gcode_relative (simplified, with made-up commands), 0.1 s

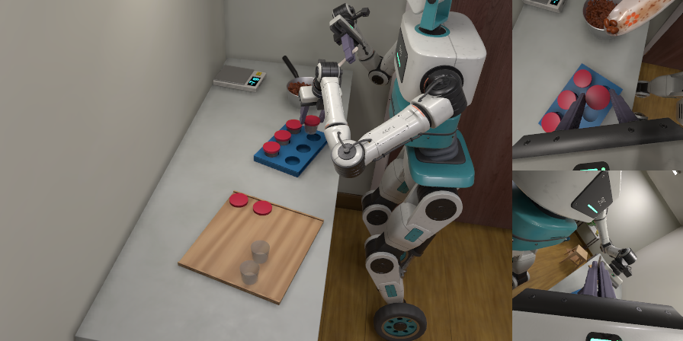R 287 -109 291, -10 98 -19, 69 21 69, 3. L 399 2 111, 13 -39 -91, -96 -29 -1, 58. Base. Camera 431 1505 1091, 8 -77 -63, -99 -11 1

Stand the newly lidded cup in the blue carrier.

T1 G91 G1 X0.0 Y0.0 Z0.0 A0.0 B0.0 C0.0 S0.0
T2 G91 G1 X-2.7 Y-5.5 Z0.6 A0.1 B0.0 C-1.0 S55.5
